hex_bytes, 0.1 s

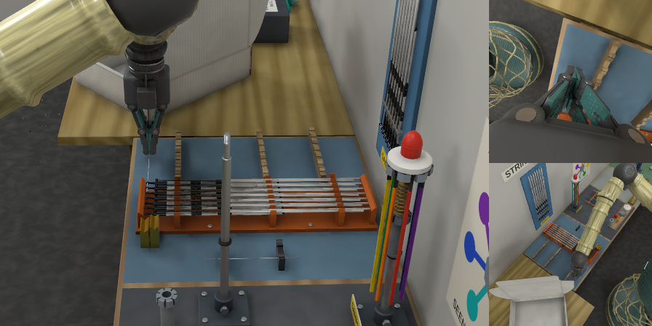R -155 775 1272, 0 100 0, 100 0 6, 0. Camera 820, 2 54 84, 100 -3 0

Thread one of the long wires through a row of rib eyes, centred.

7AD800802800800800FFF
